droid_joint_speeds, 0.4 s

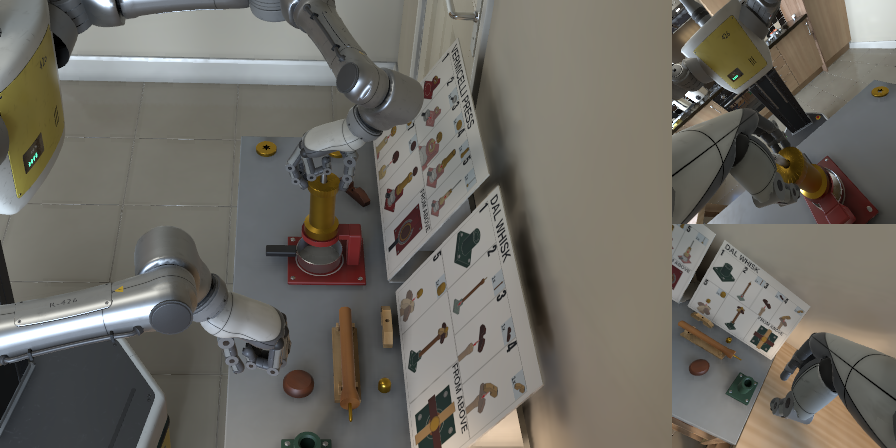R joints 54 92 -41 97 -89 63 -167, 602 -419 271, 0 0 -100, 99 16 0, 17, tips 15 28 134, 17 74 135, 6 47 80, -11 43 71. L joints 94 33 -78 72 132 -106 -113, 611 65 203, 0 1 -100, 100 7 0, 52, tips 13 -15 134, 26 -83 135, 7 -83 135, -12 -46 60. Torso joints 679. Camera 817 -1324 1397, -9 73 -68, 98 17 5

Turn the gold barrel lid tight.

[0.01, 0.00, 0.00, 0.00, 0.00, 0.01, 0.00, 0.84, 0.000, 0.000, 0.000, 0.000, 0.000, 0.000, 0.000, 0.000, 0.000, 0.000, 0.000, 0.000, -0.04, 0.25, -0.01, 0.19, 0.16, 0.53, 0.75, 0.41, -0.004, 0.017, 0.000, -0.002, -0.020, 0.000, 0.000, -0.017, 0.000, 0.000, 0.003, 0.008, -0.004]
